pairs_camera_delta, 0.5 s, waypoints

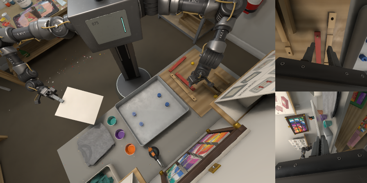R -504 65 827, 87 50 1, -18 29 94, 3. L 382 -52 851, 13 36 92, -91 41 -3, 36. Base. Camera 915, -14 -37 -92

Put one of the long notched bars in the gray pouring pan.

R: position x=+0 y=+0 z=+0 rotation rx=-0.1 ry=+0.2 rz=-0.1 grip=-3 | L: position x=+102 y=-59 z=+35 rotation rx=-1.8 ry=-4.2 rz=-11.2
